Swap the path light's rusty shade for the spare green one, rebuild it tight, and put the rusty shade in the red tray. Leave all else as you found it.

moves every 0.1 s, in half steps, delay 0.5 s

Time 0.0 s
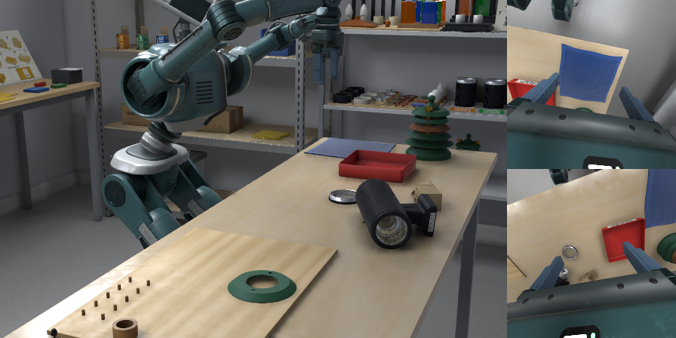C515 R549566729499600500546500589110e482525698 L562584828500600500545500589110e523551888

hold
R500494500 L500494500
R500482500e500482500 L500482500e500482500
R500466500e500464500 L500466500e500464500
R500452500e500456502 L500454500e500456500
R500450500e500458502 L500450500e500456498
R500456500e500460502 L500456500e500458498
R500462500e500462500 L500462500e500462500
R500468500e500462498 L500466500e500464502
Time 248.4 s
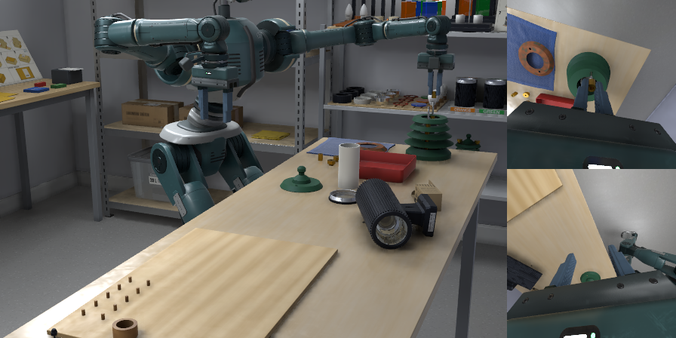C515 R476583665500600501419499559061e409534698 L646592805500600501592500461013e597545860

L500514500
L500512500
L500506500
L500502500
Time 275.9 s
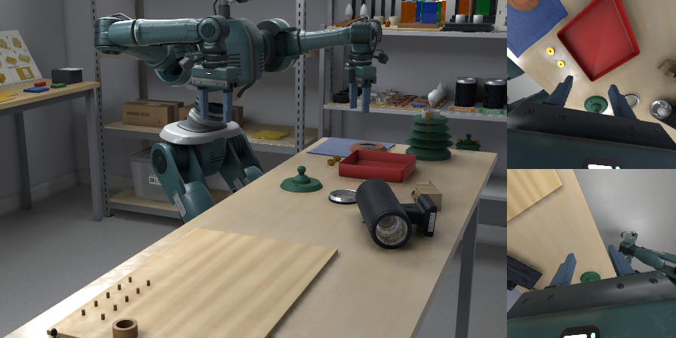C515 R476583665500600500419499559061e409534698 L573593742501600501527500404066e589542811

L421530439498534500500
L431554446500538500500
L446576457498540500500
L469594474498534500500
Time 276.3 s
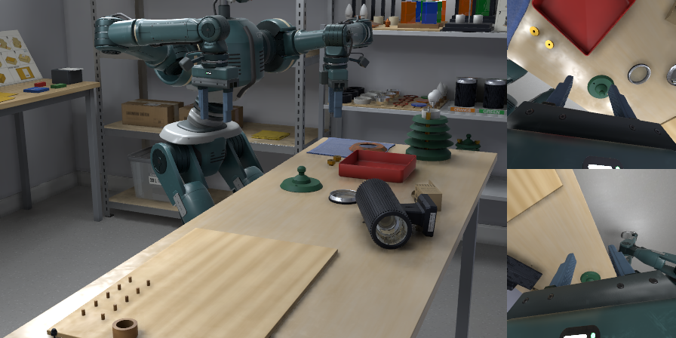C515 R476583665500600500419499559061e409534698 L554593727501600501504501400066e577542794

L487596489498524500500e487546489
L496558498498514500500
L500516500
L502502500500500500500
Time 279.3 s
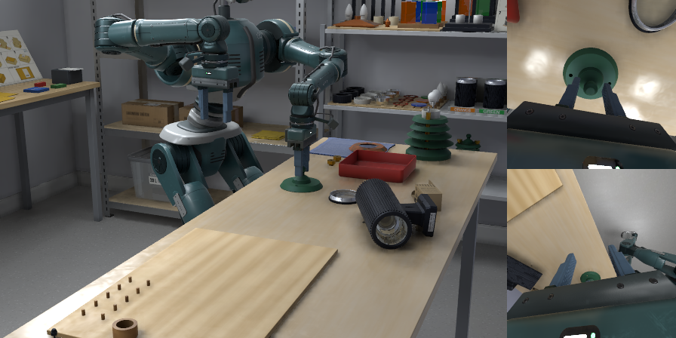C515 R476583665500600501419499559061e409534698 L535631711501600500461500408032e561563780

L500482500
L500460500
L500432500e506458500
L500408502
L502396502
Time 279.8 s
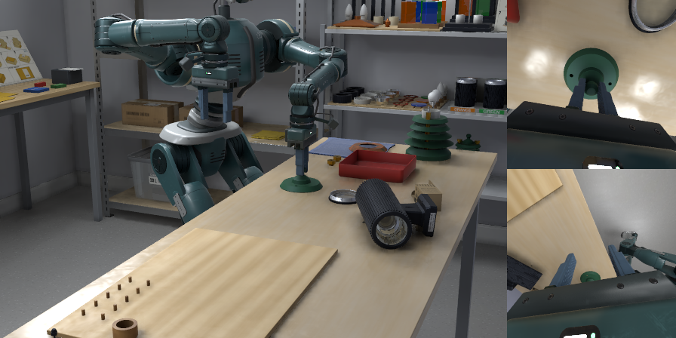C515 R476583665500600501419499559061e409534698 L535631711501600500461500408023e561563780

L506398504
L513400511
L525406519e519448519
L542418532e532452530
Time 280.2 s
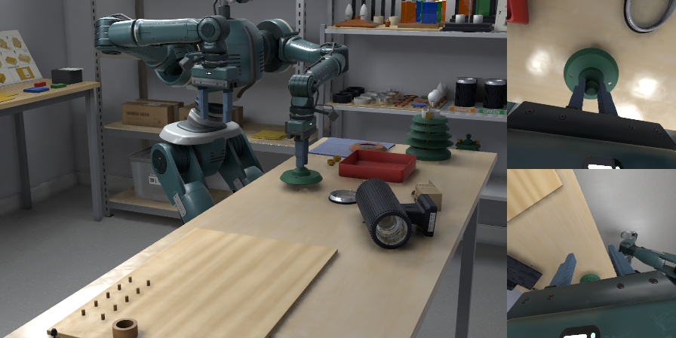C515 R476583665500600501419499559061e409534698 L535617711501600500461500408023e562555780

L557432545e547462545
L571452554e559478557
L579470559e561488562
L579488561e556496563
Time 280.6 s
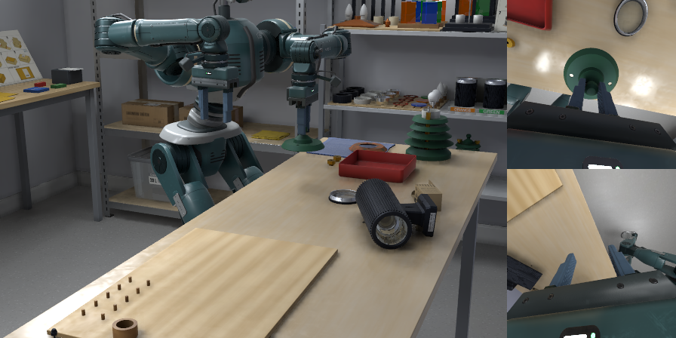C515 R476583665500600501419499559061e409534698 L538594714501600500461500408023e565544783

L582494563e556502571
L582498563e550506569
L582500563e544506571
L583500561e538506570
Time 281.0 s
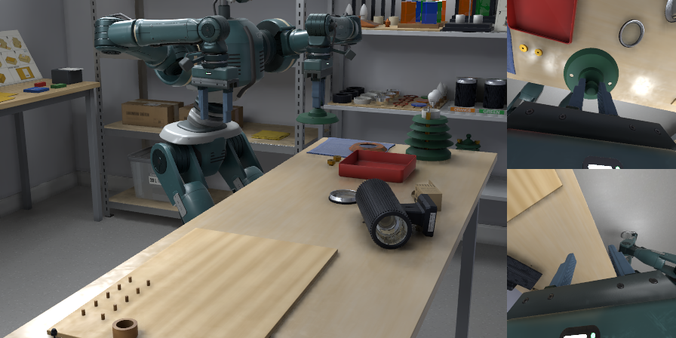C515 R476583665500600501419500559061e409534698 L552583725501600499461500408023e577538795

L583498561e532506568
L581498561e528506572
L581500563e524508572
L582498563e518506565
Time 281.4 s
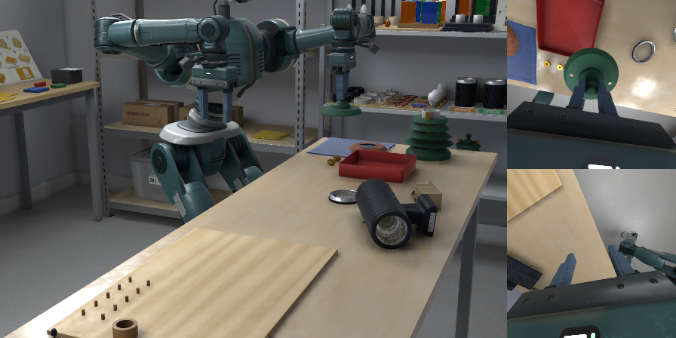C515 R476583665500600501419500559061e409534698 L571583740501600500461500408023e589539811

L583498561e514508565
L583498561e511506561
L581500563500500498500
L582498563
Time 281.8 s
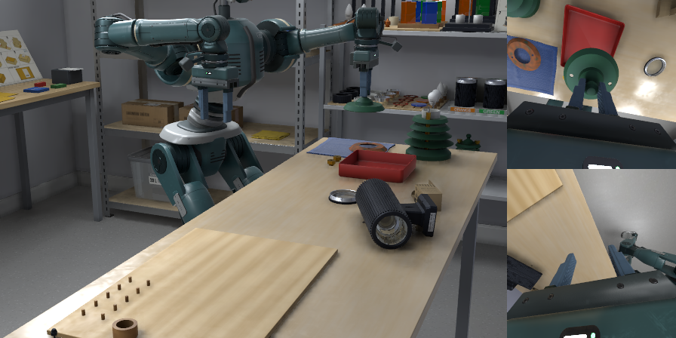C515 R476583665500600501419500559061e409534698 L587583752501600500462500408023e595540827

L583498561
L581498559
L581500561e500502534
L581500563e498498532
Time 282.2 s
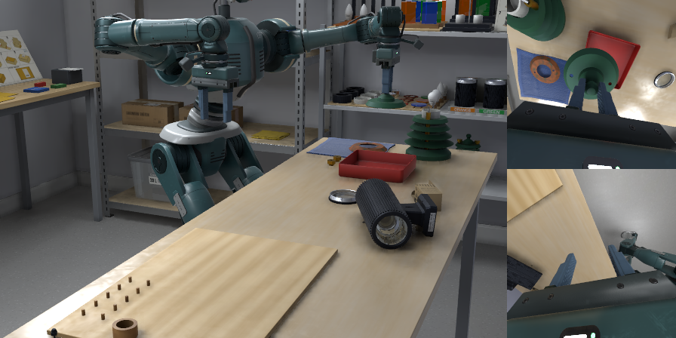C515 R476583665500600501419500559061e409534698 L605583766501600500461500408023e598542840

L581500561e496500528
L573512554
L560522544
L535516524
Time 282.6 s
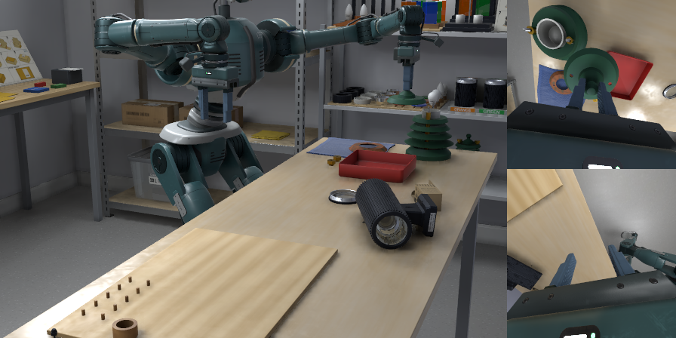C515 R476583665500600501419499559061e409534698 L623583780501600500461500408023e598544850

L510504507
hold
hold
hold
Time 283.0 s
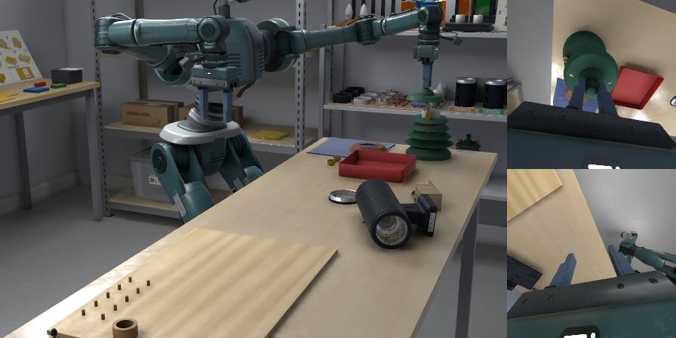C515 R476583665500600501419499559061e409534698 L641586794501600500461501408023e598545854

hold
L500512500
L500524498498498500500
L500524500
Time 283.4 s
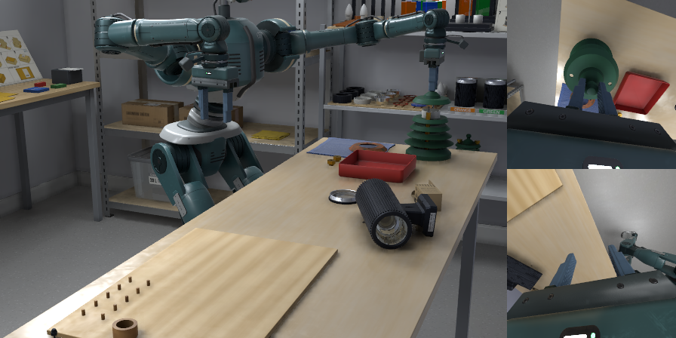C515 R476583665500600501419499559061e409534698 L642586795501600500462501408023e598545854

L500516500500500500500
L500512500
L500512500
hold
hold
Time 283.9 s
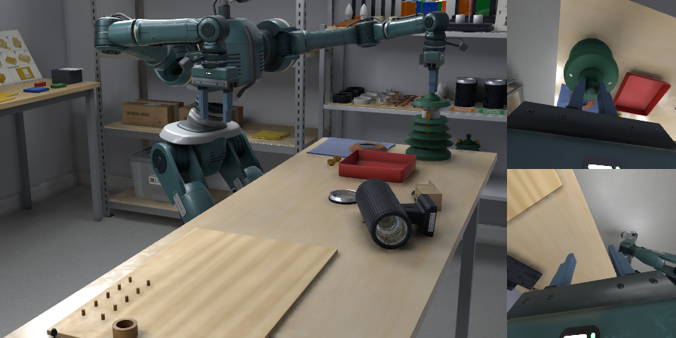C515 R476583665500600501419499559061e409534698 L642590795501600500462500407023e598547855

hold
L500504502500496500500
L502512504500492500500
L502516504
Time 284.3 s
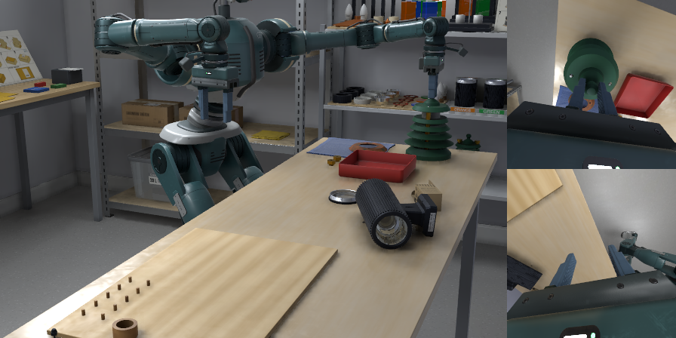C515 R476583665500600501419499559061e409534698 L642593795501600500462500408023e598548855

L502518502
L500514498500506500500
L498514494500512500500
L498514492500504500500
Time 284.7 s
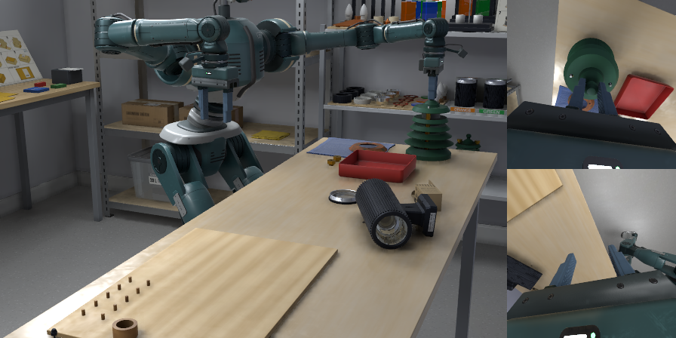C515 R476583665500600501419500559061e409534698 L642594796501600500465500406023e598548855

L498508492500492500500
L496508492500498500500
L498508492500510500500
L498508496500506502500
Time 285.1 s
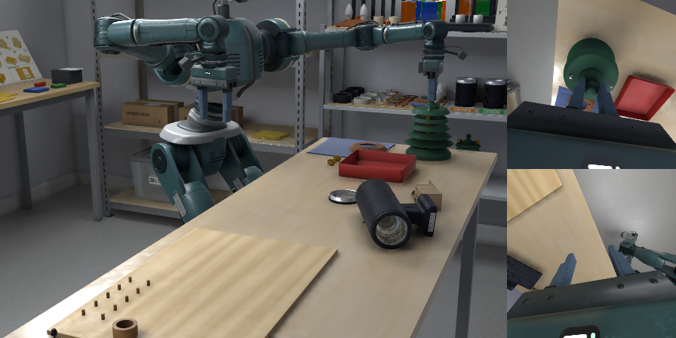C515 R476583665500600500419500559061e409534698 L642596795501600500461500408023e598549855

L500508500500498502500
L500508502
hold
hold
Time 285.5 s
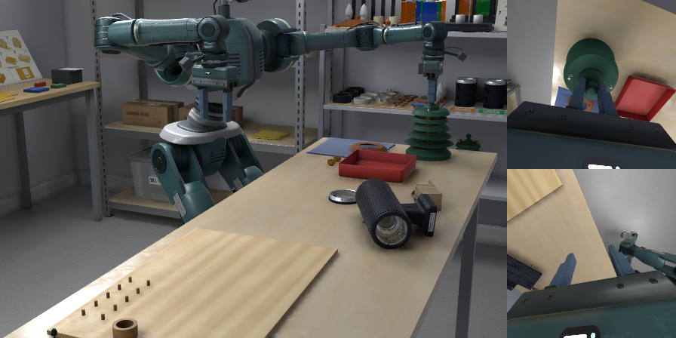C515 R476583665500600500419500559061e409534698 L642596795502600500461501408023e598549855

L498506498500496500500
L498506496500494500500
L500506498500502500500
L502506502500508500500
L502508504500502500500
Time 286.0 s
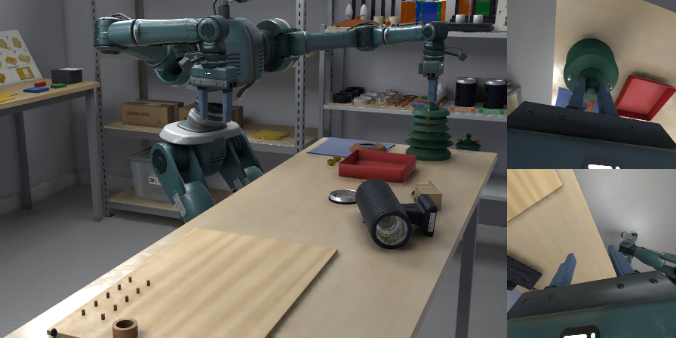C515 R476583665500600501419500559061e409534698 L642596795501600500462500408023e598549855

L504508506500492500500e500498504
L504508508500498500500e500498506
L504508506500508500500e500498504
L502508502
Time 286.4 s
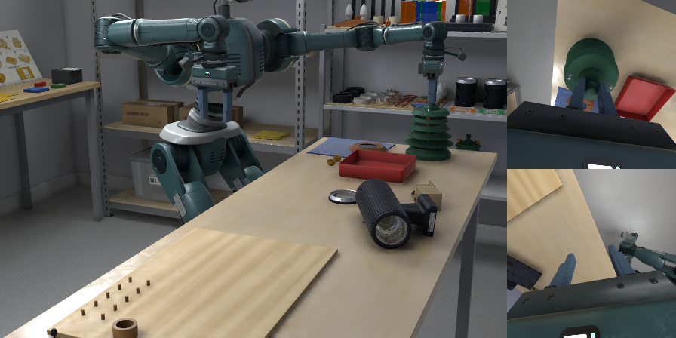C515 R476583665500600501419500559061e409534698 L642596795502600500462500408023e598549855

L500508498502498500500
L500508496502496500500
hold
hold
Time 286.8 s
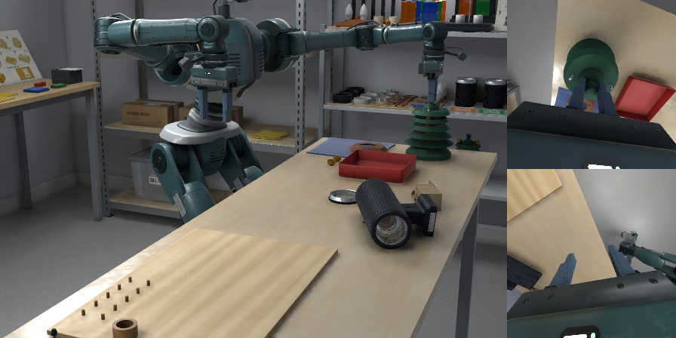C515 R475583665500600501419500559061e409534698 L642596796502600499462500408023e598549856

L500508500500500502515
L500506500
L500500500
L500490500
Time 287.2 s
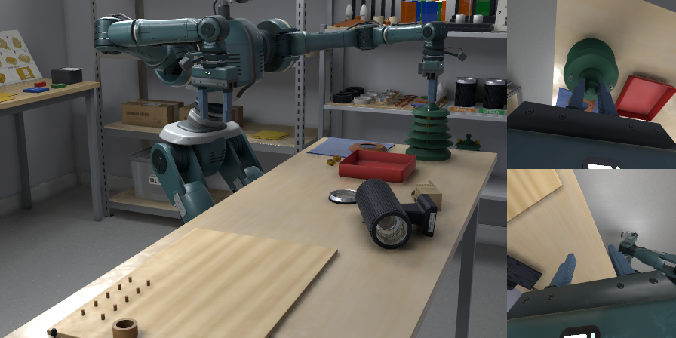C515 R476583665500600501419500559061e409534698 L642596795502600500462501408023e598549855

L500474500
L494460498500492500500
L471456490500456500500
L443460483500418500500
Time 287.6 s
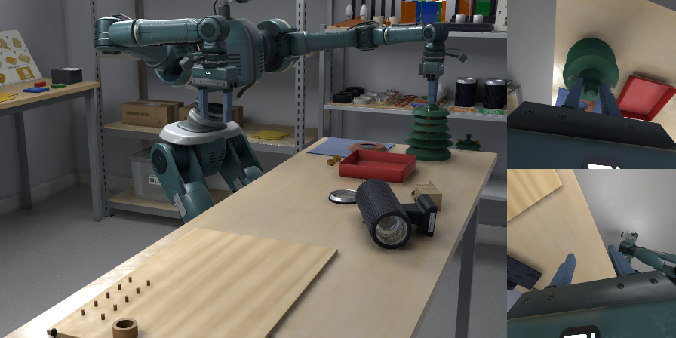C515 R476583665500600501419499559061e409534698 L642597795501600500462500408038e598549855

L421476475500406500500e497488512
L408492471500404502500e497488510
L404502470502404504500
L404502470502404502500
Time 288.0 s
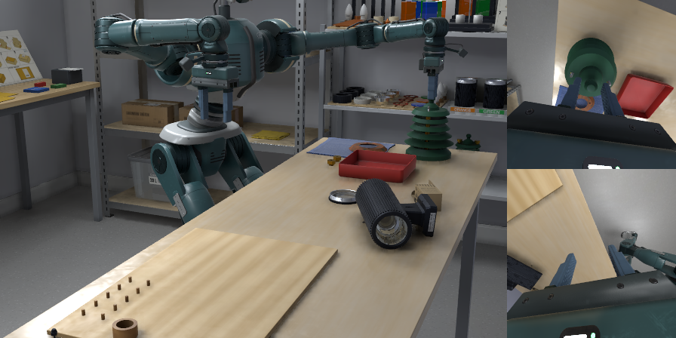C515 R476583665500600501419499559061e409534698 L641590795501600500469500405038e598546855

L402502470500406502500
L402502470500406502500
L402502468500406504500e501490476
L404502468500406502500e500482468
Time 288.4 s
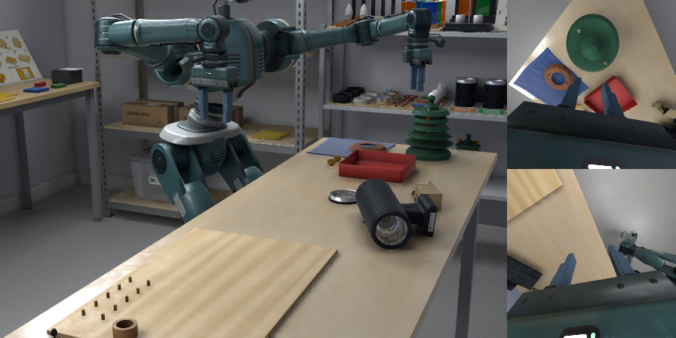C515 R476583665500600501419499559061e409534698 L623586789502600500538500407038e598545857

L402502468502404502500e496466464
L406504470500404502500e494466462
L410512471500400502500e496476462
L417524473500396502500e497486456
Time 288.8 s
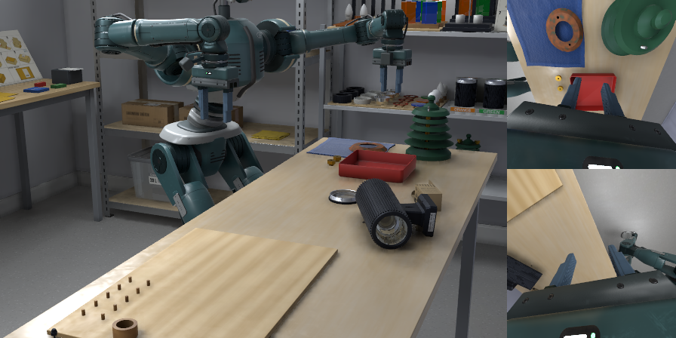C515 R476583665500600501419499559061e409534698 L599586781501600501593500463038e598543854

L427536476500394502500e498502458
L439548480500396502500
L453560483500396502500
L465572488500396502500
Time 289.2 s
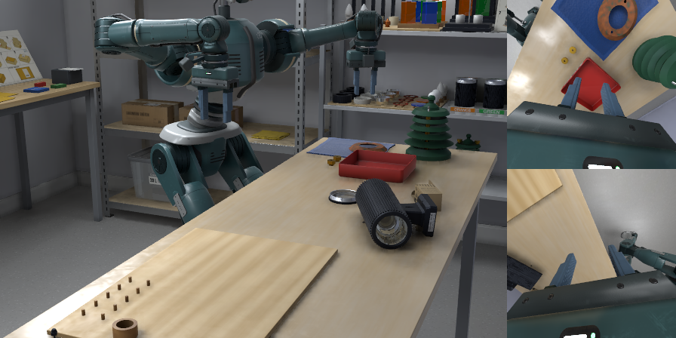C515 R476583665500600501419499559061e409534698 L581587775500600501597499525038e597537845

L474586493500396502500
L486596495500398500500
L496600498500408500500e503540484
L498604498500426500500e501544482
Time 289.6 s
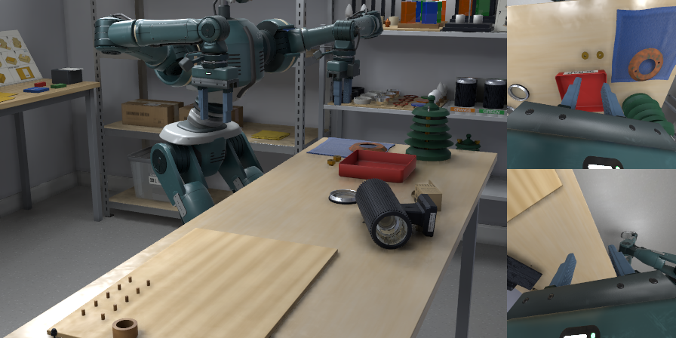C515 R476583665500600501419499559061e409534698 L565597769499600500541500591038e597539836

L500578498500452500500e501536488
L500536500
L500506500498496500500
hold
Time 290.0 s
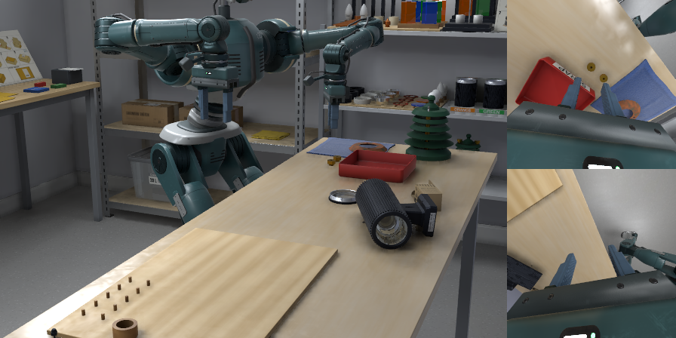C515 R476583665500600500419500559061e409534698 L561616768499600500474500597038e597547831

hold
L502520500
L502542500
L500542500
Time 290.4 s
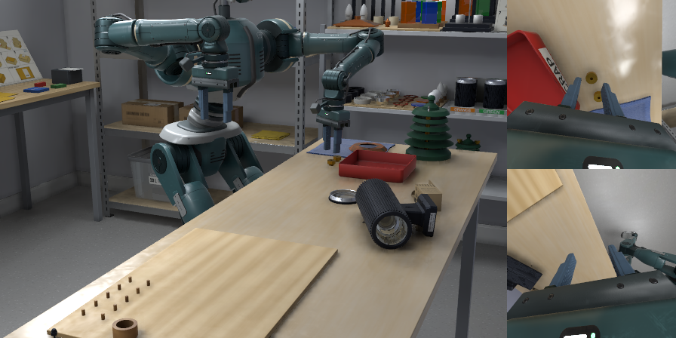C515 R476583665500600501419500559061e409534698 L561629768499600499447500585038e597552830

L500530500
L500516500
L500506500
hold
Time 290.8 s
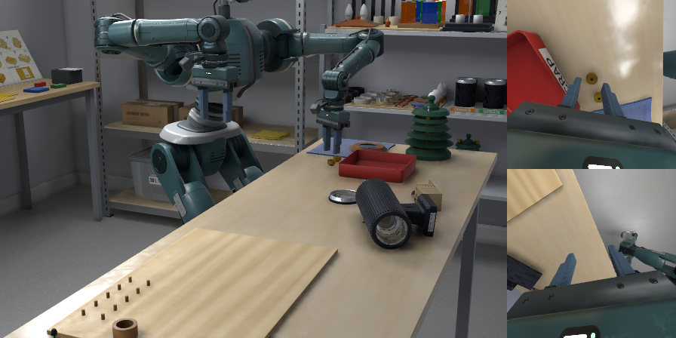C515 R476583665500600501419500559061e409534698 L561632768499600499447500585038e597554829

hold
L500500500500500500462
hold
hold
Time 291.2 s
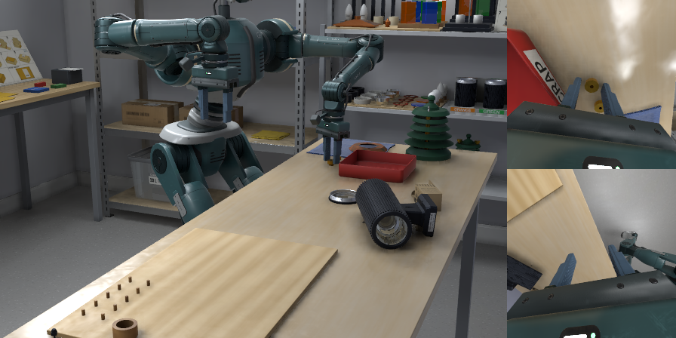C515 R476583665500600501419499559061e409534698 L561638768499600499447500585038e597557829

hold
L500496500
L500482500
L500462500500498500500
L500434500500492500500e501464510
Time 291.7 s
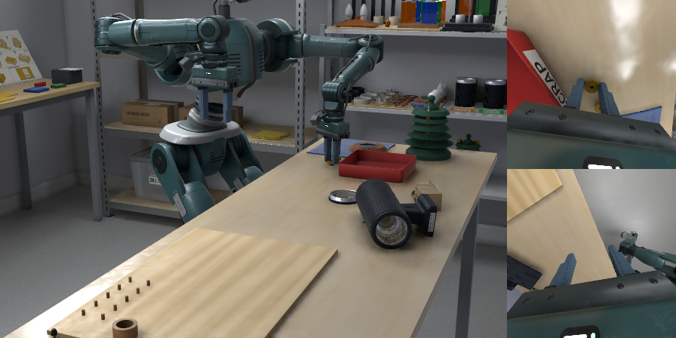C515 R476583665500600501419499559061e409534698 L561638768499600499448500585024e597557829

L500412500500486500500e501448514
L500400502502478500500
L502398502502472500500
L508400502500470500500
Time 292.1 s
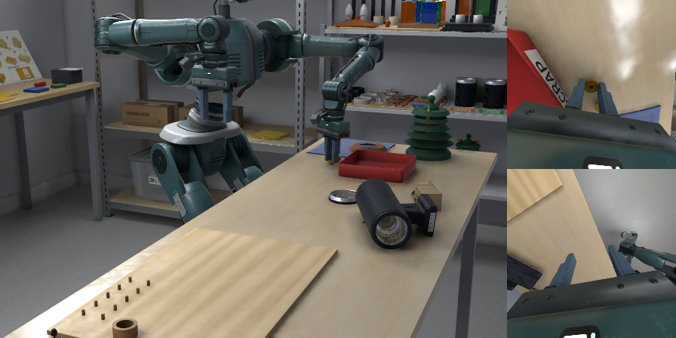C515 R476583665500600501419499559061e409534698 L561635768499600499447500585024e597555829

L516402507500468500500
L529412512502466500500
L541426516502466500500e492448538
L559438523500466500500e487440551
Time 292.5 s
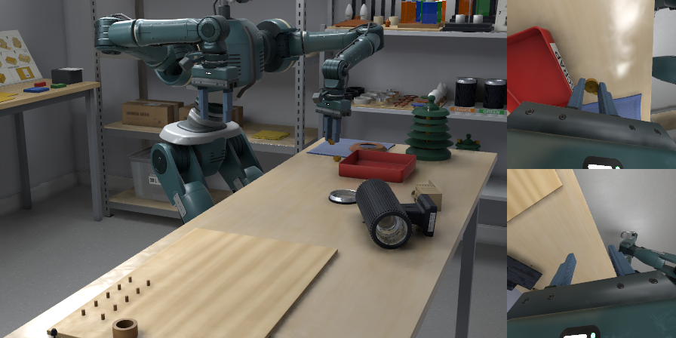C515 R476583665500600501419499559061e409534698 L561615768499600499436500577024e597544833

L574450532500464500500e486452561
L586466537500464500500e492480562
L590484537500468498500e499506554
L594494538500470498500e499514548
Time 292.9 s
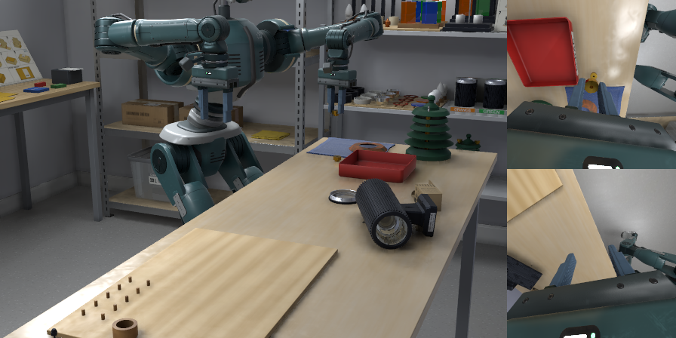C515 R476583665500600501419499559061e409534698 L566595770499600499419500558024e596534840

L596498540500470500500e500516542
L594500539500472500500e500516536
L592500537500472498500e498512530
L592500537500472498500
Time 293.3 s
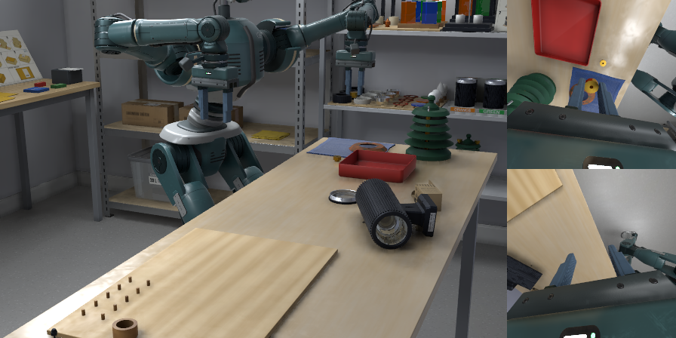C515 R476583665500600501419500559061e409534698 L583585777499600498406500535024e594529853

L594498538500472498500
L594500539500472500500
L594500539500472500500
L594500538500472498500
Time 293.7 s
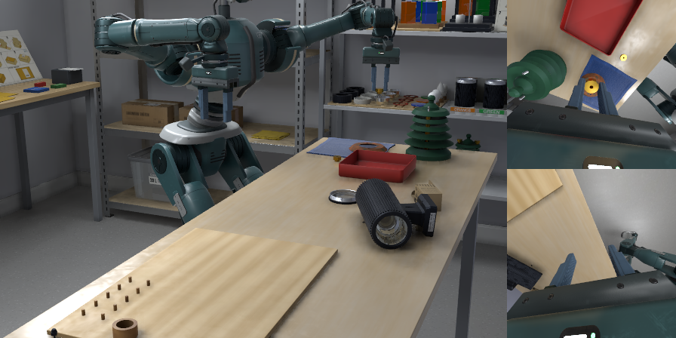C515 R476583665500600500419500559061e409534698 L606585788500600498400500510024e594532862

L592500537500472498500e503498486
L580520533502470498500
L559544521500472498500
L535542512500480498500
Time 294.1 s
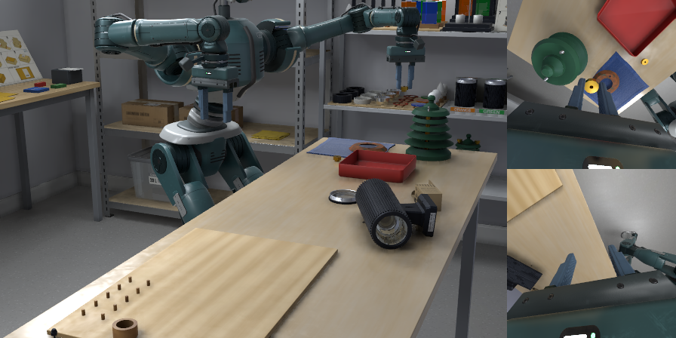C515 R476583665500600501419500559061e409534698 L627585797500600498401499488024e594535864

L514518505
hold
L498500500500500500500
L500500500
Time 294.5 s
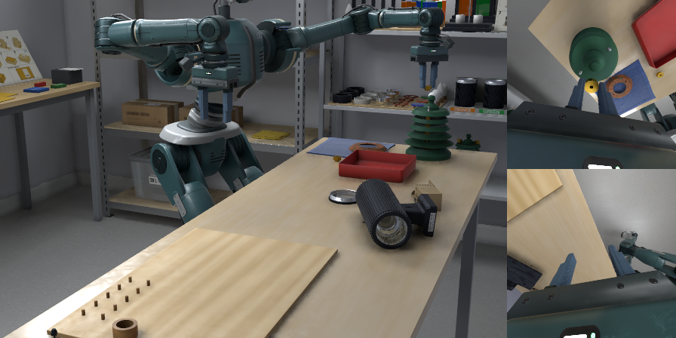C515 R476583665500600501419500559061e409534698 L644590804500600499406500466024e595537861

hold
L498502498
L498510498
L498516498
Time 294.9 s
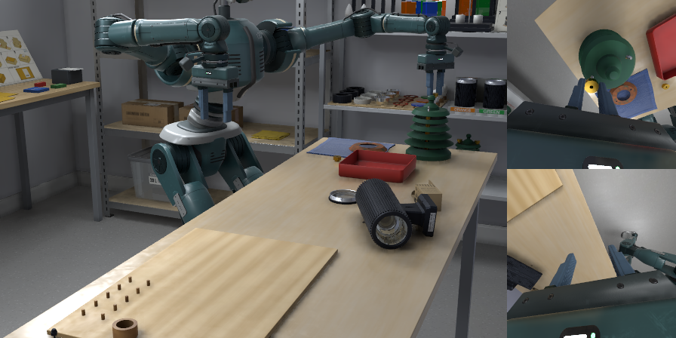C515 R476583665500600501419500559061e409534698 L646592805501600499407501462024e596538861

L498516500
L500514500
L500512500
L500510500
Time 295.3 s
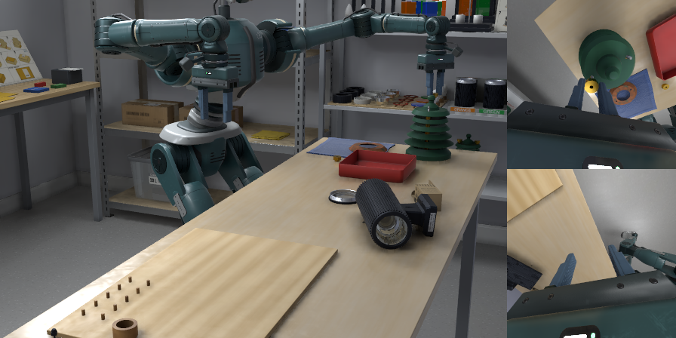C515 R476583665500600501419499559061e409534698 L646593805501600499407501462024e596538861

L500506500
L500502500
hold
hold
